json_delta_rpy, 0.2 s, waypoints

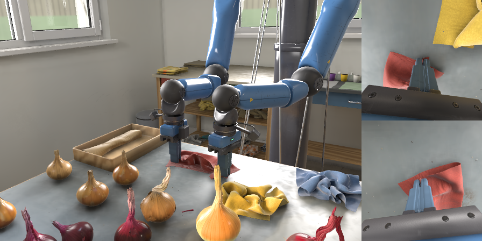R 525 -161 14, 1 1 -100, -99 -13 -1, 2. L 521 19 14, 1 -1 -100, 99 -13 1, 2. Base. Camera 1262 435 452, -75 -58 -31, -60 80 -3

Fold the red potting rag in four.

{"right": {"position": {"x": 1.2, "y": -6.1, "z": -3.3}, "rotation": {"roll": -0.4, "pitch": 0.5, "yaw": -1.7}, "grip": 0.03}, "left": {"position": {"x": 3.4, "y": 3.1, "z": -2.3}, "rotation": {"roll": 0.2, "pitch": 0.1, "yaw": 2.2}, "grip": 0.03}, "base": {"forward": 0.0, "left": 0.2, "turn_left": 0.0}}
